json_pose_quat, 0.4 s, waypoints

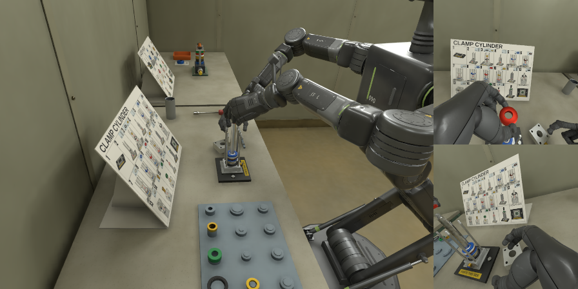R 512 -187 83, 0 85 -53, 100 0 0, 60, tips 15 9 124, 24 84 125, 6 84 125, -10 40 66, -22 39 59. L 545 -17 224, 12 -65 -75, -98 -19 0, 20, tips 15 -22 124, 15 -69 125, 7 -45 63, -10 -43 56, -22 -42 51. Base. Camera 678 780 614, -8 -85 -53, -100 8 2
{"right": {"position": [0.512, -0.187, 0.083], "rotation": [0.342, -0.618, -0.619, -0.343], "gripper": 0.060, "thumb": [0.015, 0.009, 0.124], "index": [0.024, 0.084, 0.125], "middle": [0.006, 0.084, 0.125], "ring": [-0.010, 0.040, 0.066], "little": [-0.022, 0.039, 0.059]}, "left": {"position": [0.545, -0.017, 0.224], "rotation": [0.227, 0.722, -0.593, 0.273], "gripper": 0.020, "thumb": [0.015, -0.022, 0.124], "index": [0.015, -0.069, 0.125], "middle": [0.007, -0.045, 0.063], "ring": [-0.010, -0.043, 0.056], "little": [-0.022, -0.042, 0.051]}, "base": [0.000, 0.000, 0.000]}

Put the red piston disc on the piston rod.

{"right": {"position": [0.512, -0.186, 0.083], "rotation": [0.342, -0.619, -0.619, -0.343], "index": [0.024, 0.083, 0.125], "middle": [0.006, 0.083, 0.125], "ring": [-0.010, 0.040, 0.064], "little": [-0.021, 0.039, 0.059]}, "left": {"position": [0.545, -0.030, 0.215], "rotation": [0.226, 0.725, -0.589, 0.277], "gripper": 0.005, "thumb": [0.016, -0.039, 0.120], "index": [0.017, -0.053, 0.120], "ring": [-0.010, -0.042, 0.057], "little": [-0.021, -0.041, 0.052]}}
